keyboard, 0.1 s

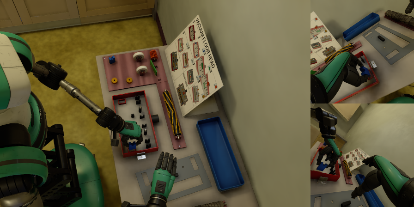R 87 1221 374, 15 77 62, 16 -64 75, 96, tips 15 -12 123, 21 106 124, 4 106 125, -13 107 122, -28 104 102. L -26 1335 516, -3 98 -19, -98 -7 -21, 14, tips 15 -27 124, 15 -66 125, 6 -45 63, -10 -43 56, -22 -41 51. Base. Camera 2171, 5 88 47, 100 -5 0

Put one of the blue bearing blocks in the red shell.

L> f5 x14
